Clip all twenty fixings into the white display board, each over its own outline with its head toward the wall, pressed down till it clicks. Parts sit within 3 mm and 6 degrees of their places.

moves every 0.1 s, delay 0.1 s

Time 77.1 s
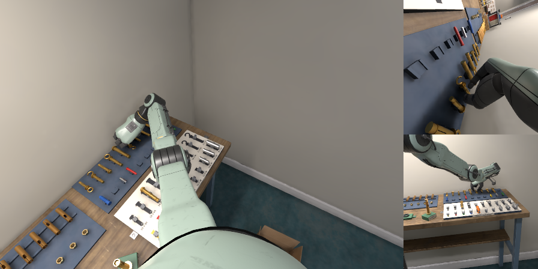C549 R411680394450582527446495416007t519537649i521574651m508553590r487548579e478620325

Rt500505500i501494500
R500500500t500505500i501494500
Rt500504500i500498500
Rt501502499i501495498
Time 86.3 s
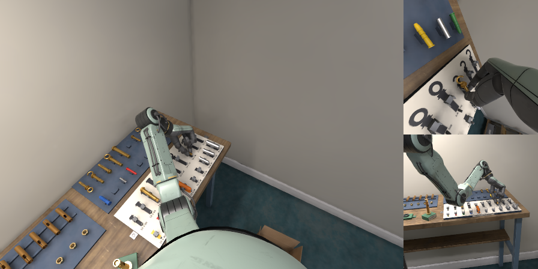C549 R487677379540585465551511585000t519544648i522567650m508552578r486550570e482651294

R498500496520500488500
R498502497517500489500
R498503497514500491500t502511497m500501499r500502499
R499502498509500495500
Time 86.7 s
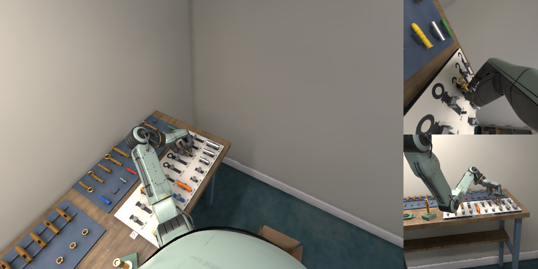C549 R486677378554583488550479584000t519544648i522567650m508553576r486550568e482657283

R500502499t502510497i502489496r500501500
Rt501505498i501494498
Rt500499500i500499500m500499500r500499500
Ri500501500r500499500
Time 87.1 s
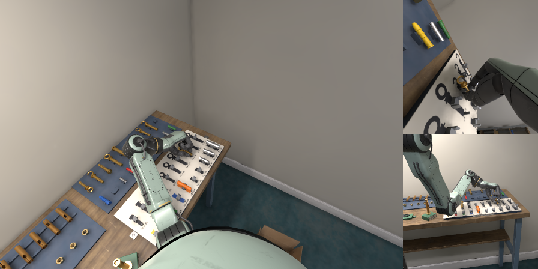C549 R486678378557582493549473583000t519543648i522567650m508554576r486552567e482657282

Rt500499500
Ri500501500
Rt500498500i500501500
Rt500497500i499503500
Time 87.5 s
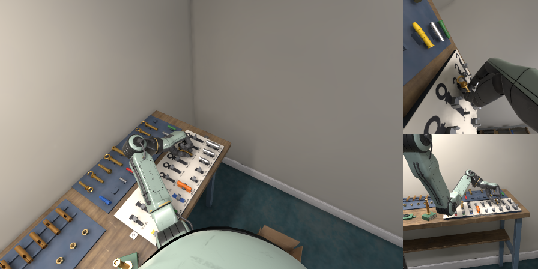C549 R486678378557582493549474583000t519542648i522569650m508553576r486551567e482657282

Ri499503499
Rt500499500i499503500m500500502r500499502
Rm500499506r500499506
Ri500502500m500499505r500499506
